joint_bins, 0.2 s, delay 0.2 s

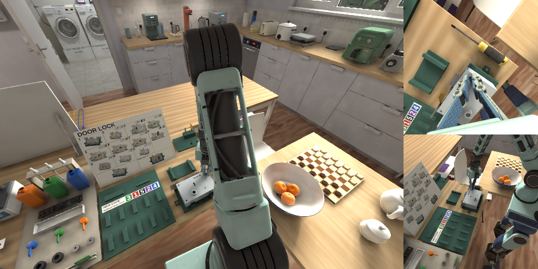R joints 4 36 -10 124 17 20 4, 412 -89 78, 1 0 -100, -54 -84 0, 9. Torso joints 430. Base. Camera -4 104 771, 67 -27 -69, -37 -93 0

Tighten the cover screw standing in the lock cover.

111 131 109 128 156 134 189 0 128 128 128 128
